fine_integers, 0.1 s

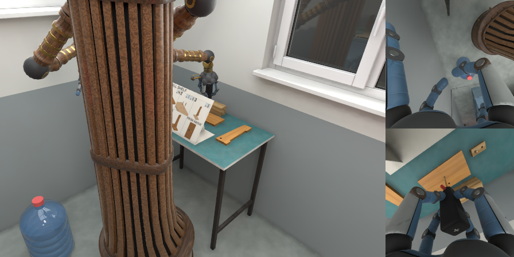R 694 -195 204, 22 -4 -97, 94 -26 22, 36, tips 0 -28 177, 30 -3 178, 5 28 177, -25 4 176. L 390 524 253, 0 0 -100, 0 -100 0, 20, tips 0 20 163, 143 0 160, 0 -20 163, -146 0 157. Base. Camera -1087 -498 964, 84 19 -50, 25 -97 5
69438,-19487,20357,23573,17984,2223,3629,0,-2825,17659,2956,-268,17774,540,2764,17668,-2515,372,17584,39036,52371,25328,31395,-9,-22,1997,0,2002,16266,14344,-1,15991,-1,-1955,16291,-14624,-1,15732,0,0,0

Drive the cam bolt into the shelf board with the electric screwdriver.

69358,-19478,19486,23694,17933,2107,2169,0,279,15668,-1851,62,14285,38,-1737,14385,1655,0,14572,39077,52366,25345,31409,-8,-26,2014,0,1995,16272,14638,-1,15718,-1,-1986,16312,-14660,-1,15750,0,9,1
